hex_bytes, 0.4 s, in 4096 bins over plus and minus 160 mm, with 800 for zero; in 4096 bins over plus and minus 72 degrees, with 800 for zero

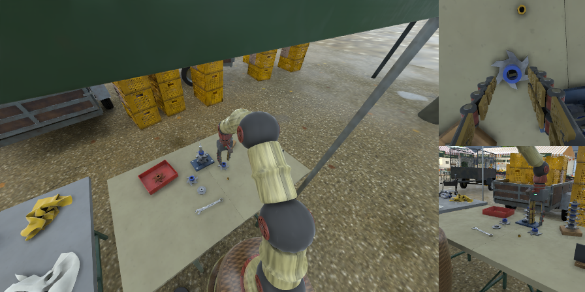R 33 783 640, 0 100 0, -91 0 -42, 50. Base. Camera 859, 0 71 70, 100 0 0

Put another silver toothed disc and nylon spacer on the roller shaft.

8007FD8818008008009ED800800800
